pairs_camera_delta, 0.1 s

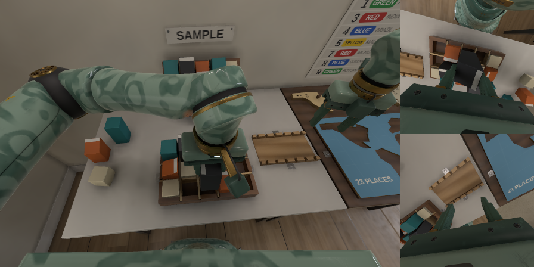R 354 -26 443, 0 57 82, 96 22 -15, 62. L 24 79 372, 0 57 82, -100 8 -5, 48. Base. Camera 529, 0 -57 -82

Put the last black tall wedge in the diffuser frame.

R: position x=+0 y=+0 z=+0 | L: position x=+0 y=+4 z=+5 grip=-10 | base forward=+0 left=+0 turn_left=+0.0
